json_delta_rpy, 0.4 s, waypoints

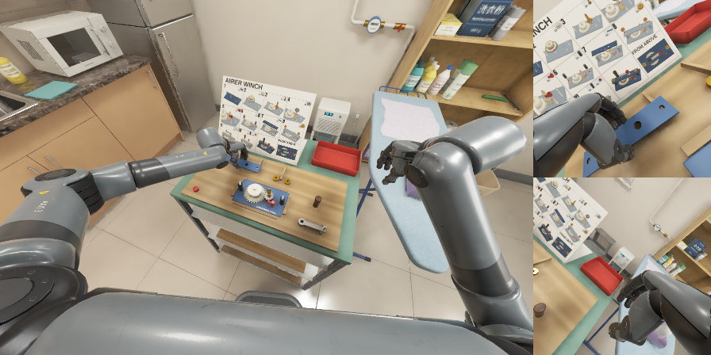R 460 -298 233, 0 1 -100, 99 -17 0, 38, tips 17 19 124, 26 74 125, 6 74 125, -13 40 67. L 654 164 28, -2 -6 -100, -94 35 -1, 37, tips 16 -20 123, 26 -74 125, 6 -74 124, -13 -40 61. Camera 124 5 613, 61 5 -79, 8 -100 0

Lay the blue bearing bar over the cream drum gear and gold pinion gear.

{"right": {"position": {"x": 0.2, "y": 0.2, "z": -0.1}, "thumb": {"thumb_x": 0.0, "thumb_y": -0.1, "thumb_z": 0.0}, "index": {"index_x": -0.2, "index_y": 0.1, "index_z": 0.0}, "ring": {"ring_x": -0.1, "ring_y": 0.3, "ring_z": 0.0}}, "left": {"position": {"x": -0.8, "y": 0.1, "z": 15.7}, "rotation": {"roll": 0.0, "pitch": 0.2, "yaw": 0.0}, "grip": 0.24, "thumb": {"thumb_x": 4.5, "thumb_y": -37.8, "thumb_z": -13.9}, "index": {"index_x": -2.0, "index_y": 22.0, "index_z": -6.0}, "middle": {"middle_x": 0.0, "middle_y": 19.0, "middle_z": -6.1}, "ring": {"ring_x": 0.0, "ring_y": -1.0, "ring_z": -3.4}}}
